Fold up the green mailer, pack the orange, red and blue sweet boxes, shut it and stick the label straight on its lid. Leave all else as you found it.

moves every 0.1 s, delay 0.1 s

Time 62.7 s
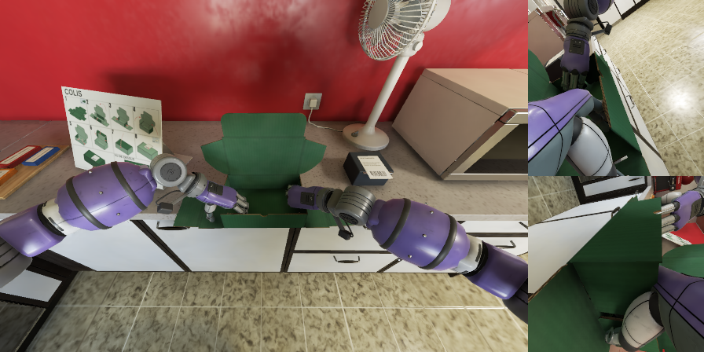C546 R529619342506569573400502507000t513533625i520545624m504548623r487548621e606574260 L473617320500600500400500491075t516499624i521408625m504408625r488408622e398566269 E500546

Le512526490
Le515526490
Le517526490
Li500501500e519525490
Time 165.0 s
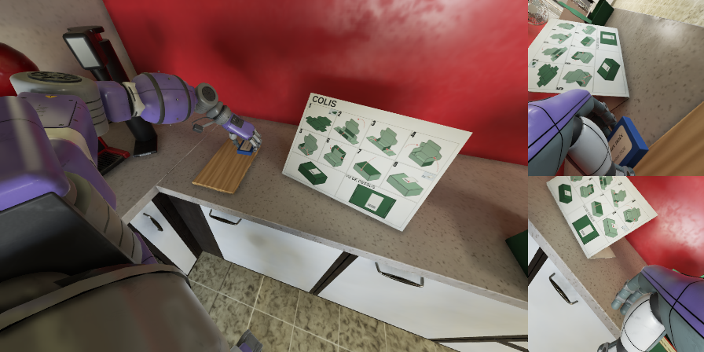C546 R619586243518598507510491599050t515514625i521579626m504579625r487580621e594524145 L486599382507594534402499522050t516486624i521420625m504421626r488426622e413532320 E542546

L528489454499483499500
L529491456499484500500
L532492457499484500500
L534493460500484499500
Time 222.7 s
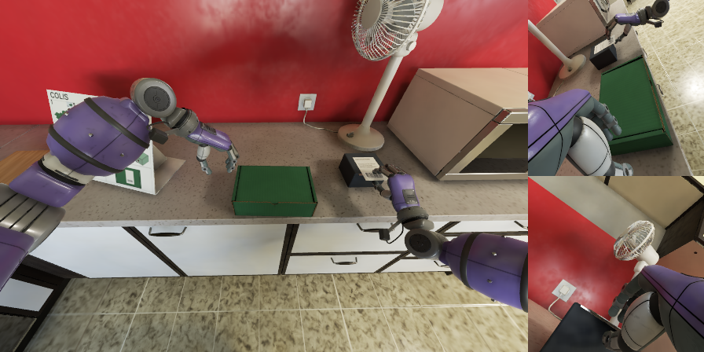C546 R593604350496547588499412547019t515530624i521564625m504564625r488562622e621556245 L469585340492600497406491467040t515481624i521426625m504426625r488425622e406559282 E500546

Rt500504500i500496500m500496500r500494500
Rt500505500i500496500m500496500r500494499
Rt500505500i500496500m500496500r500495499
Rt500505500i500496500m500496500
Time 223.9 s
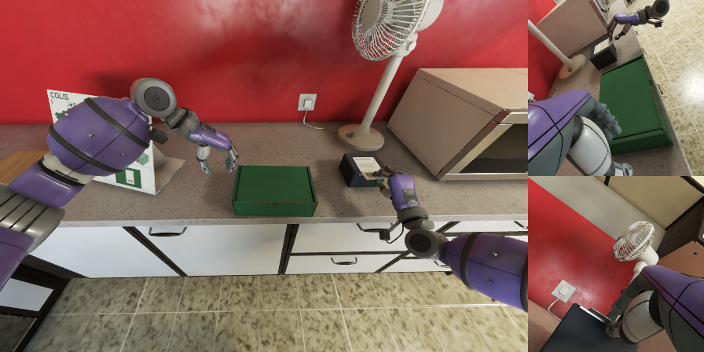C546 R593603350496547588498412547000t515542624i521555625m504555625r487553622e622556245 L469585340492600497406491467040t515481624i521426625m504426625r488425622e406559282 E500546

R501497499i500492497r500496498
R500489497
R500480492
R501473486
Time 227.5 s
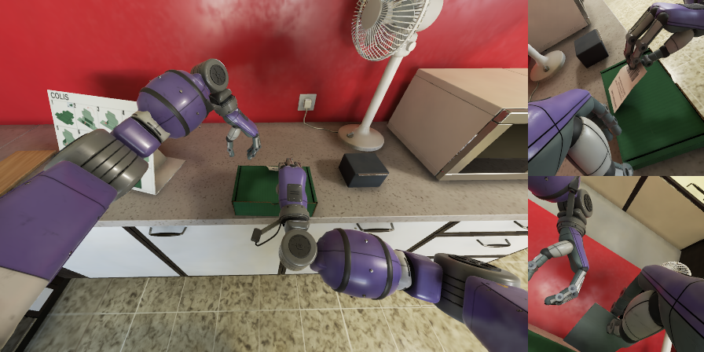C546 R514589339496547588509412547000t515543624i520554625m505554625r487549620e588587266 L483588359477597488404476487040t515481624i521426625m504426625r488425622e437548301 E500546

R500516491
R500517492
R500515495
R500511497
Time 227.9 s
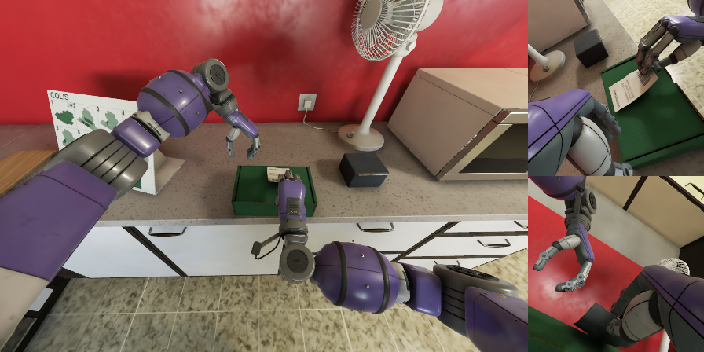C546 R514596335496547588509412547000t515543624i520554625m505554625r487549620e587589263 L483587359477597488404476487040t515481624i521426625m504426625r488425622e437548302 E500546

hold
hold
hold
L508503497
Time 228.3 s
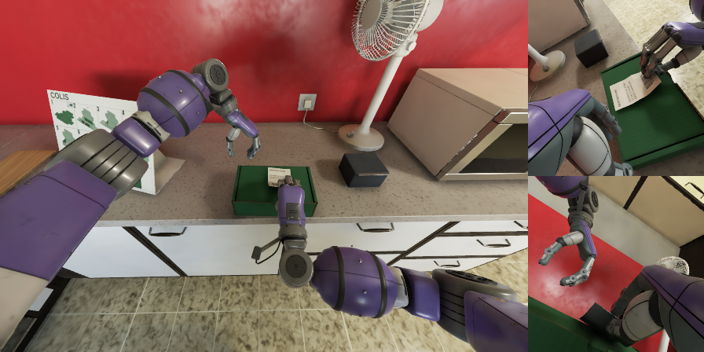C546 R514598335496547588509412547000t515543624i520554625m505554625r487550620e587589263 L483587359477597488404476487040t515481624i521426625m504426625r488425622e437548302 E500546

L518507494
R501500500500501500500 L529511490
L536513488
L539514487
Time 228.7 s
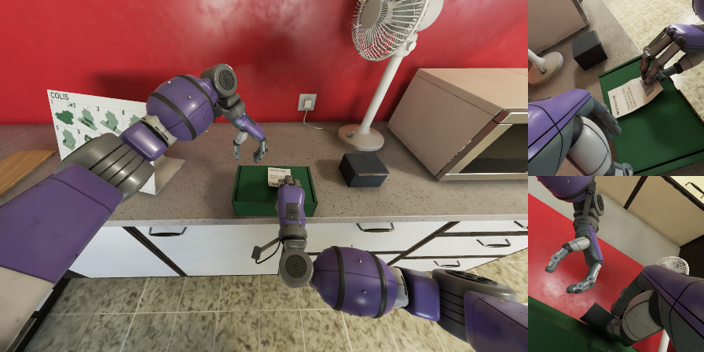C546 R514598335497547588509412547000t515543624i520554625m505554625r487550620e587590263 L492591356477597488404476487040t515481624i521426625m504426625r488425622e442552301 E500546

L535514488e516506500
L526515491e512505500
L516514495
L510514496
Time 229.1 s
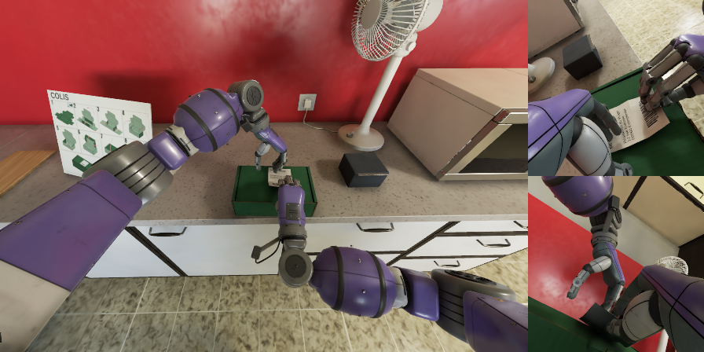C546 R514598335497547588509412547000t515543624i520554625m505554625r487550620e587590263 L505597352477597488404475487040t515481624i521426625m504426625r488425622e447554301 E500546

L507511498
hold
L500507499i500497501m499496502
L499506499m499494502
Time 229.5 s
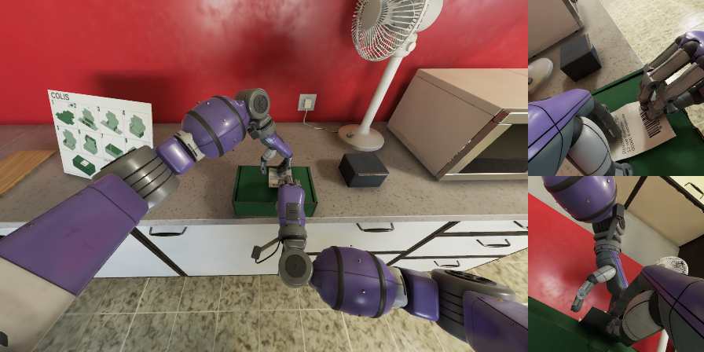C546 R514598335497547588509412547000t515543624i520553625m505555625r487550620e587590263 L508600352478597489404476486037t515481624i521429624m504430624r488428621e448555301 E500546

Li500495502m499493503r500496501
Li500494502m500492503r500495501
Lm500491503
R501499501 Li501493501m500491503r500496501
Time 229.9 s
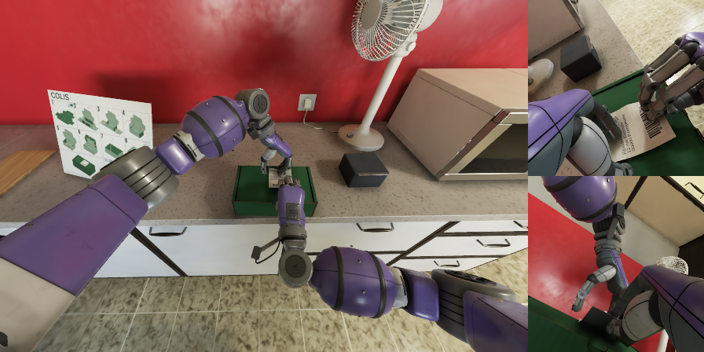C546 R514598335497547588509412547000t515543624i520553625m505555625r487550620e587590263 L508599352478597489404477486036t515481624i521429625m504429624r488427621e448555301 E500546

Li501492501m500490503r500496501
hold
Li501491501m500489503r499496501
Li501491501m500489503
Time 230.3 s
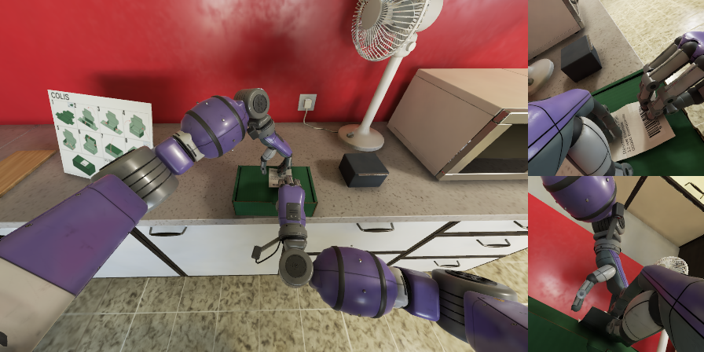C546 R514598335497547588509412547000t515543624i520553625m505555625r487550620e587590263 L508599352478597489404477486037t515481624i521428625m504429624r488425621e448555301 E500546

Li501491501m500488503
R501499501t500505499i500496499m500497499 Li501491501m500488503
R501497502t501500500i500499500m500499500 Li501490501m500487503
R501495503t500499500i500501500m500501500r500501500
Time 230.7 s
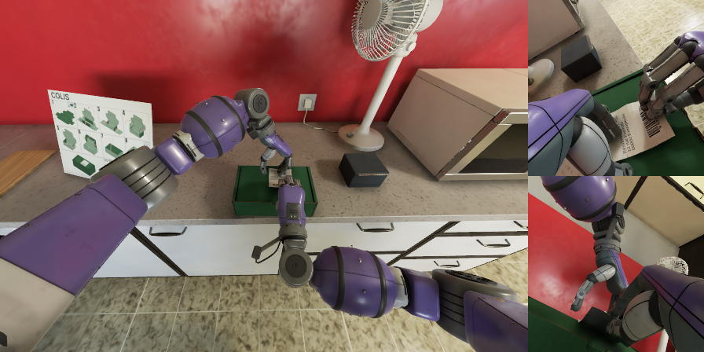C546 R514598335497547588509412547000t515542624i521554625m505555625r487550620e587589263 L508599352478597489404477486038t515481624i521427625m504428625r487425622e448555301 E500546

R500494503t500499500i500502500m500502500r500502500 Lm500487503
R500494503t500498500i500503500m500503500r500503500e500497505 Lm499487503
R500495502t500498500i500503500m500503500r500504500 Li500490500m499486503
R501496502t500489499i500509500m500508500r500512501 Lr500498500
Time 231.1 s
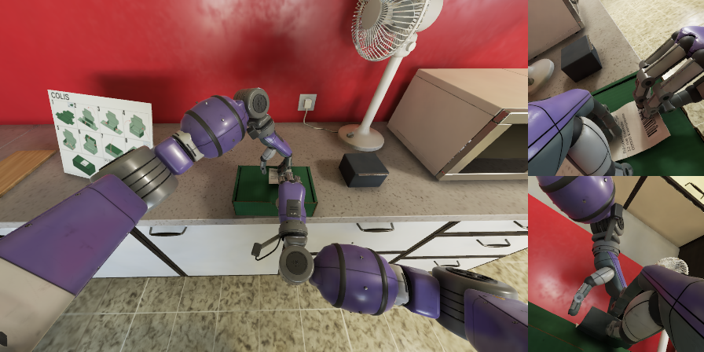C546 R514595336497547588509412547002t514539625i521556625m505557625r487552620e587588265 L508599352478597489404477486039t515481624i521427625m504427625r487424622e448555301 E500546

R501496502t501482498i500514500m500513500r500511501
R501497498t501477497i500517500m500515500r500514501
R500497490t501481497i500510500r500511500 Li501493501m500485503r500499500
R499497482t501488498m499504500r500510500 Lr500501500
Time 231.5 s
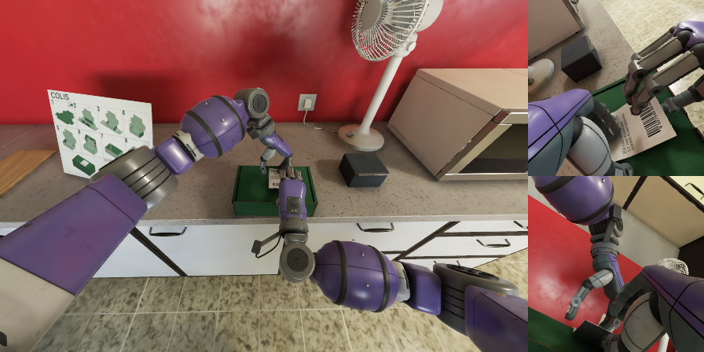C546 R515594336497547588509412547034t515521624i521570625m505570625r487565621e588588264 L508599351479597489404477486041t515481624i521423625m504426625r487423622e448555301 E500546

R499497478t500495499 Li500498501r500502500
R500498480t500505502 Li500500501m499488503
R500500483t499508502e501502495 Li500501500m499489503
R500500488t500508502 Li500502500m499490503
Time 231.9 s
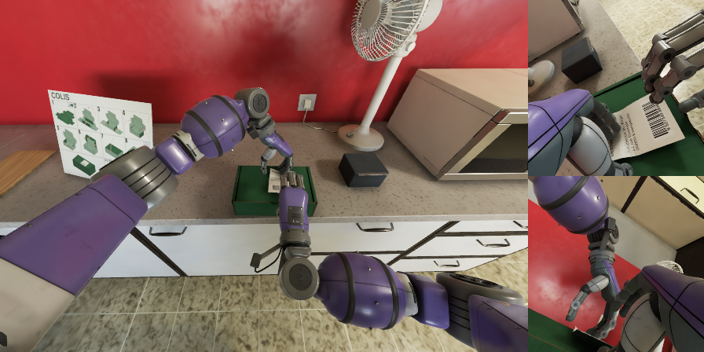C546 R514593327497547588509412547046t515513623i521574625m504574625r487575621e589590261 L509599352479597489403478486044t515481624i521420626m504423625r487424622e448555301 E500546

R500500496 Li500503500m499490503
Li500504500
Li500504500m499490503
L497509500498500502500
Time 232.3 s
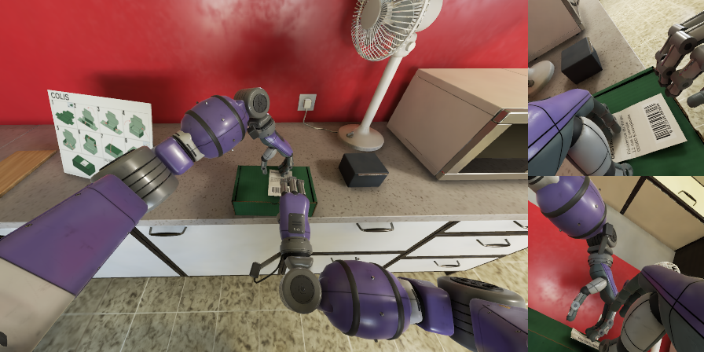C546 R514593324497547588509412547040t515519624i521574625m504574625r487575621e589590260 L509599351479597489403478487043t515481624i521423626m504424625r487425622e448555301 E500546

Lm499491503
R500500501 Lm500491503
L496509501499499502500
L495509502499497502500
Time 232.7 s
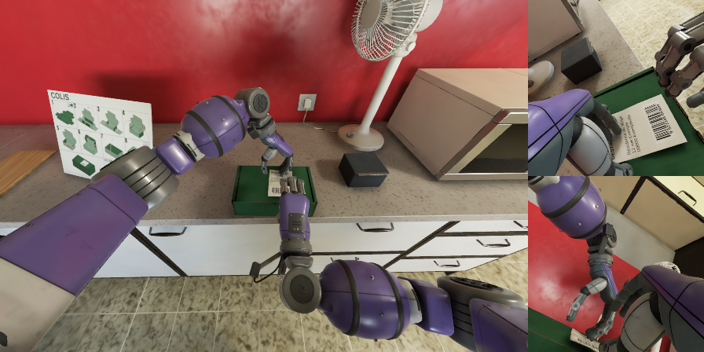C546 R514593324497547588509412547040t515519624i521574625m504574625r487575621e589590260 L509599351479597489403478487041t515481624i521425626m504425625r487425622e448555301 E500546

L494509503498496502500
L493509504498496502500
L493509504499496503500
L493509503499497503500m498493504
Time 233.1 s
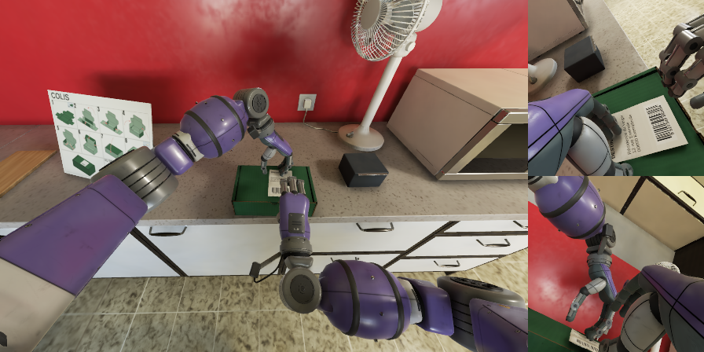C546 R514593324497547588509412547040t515519624i521574625m504574625r487575621e589590261 L508599352480597488404478483042t515481624i521425626m505423625r487425622e447556301 E500546

hold
hold
Lm497494503
R505499502498499499500 L495510500499501502500m497495503
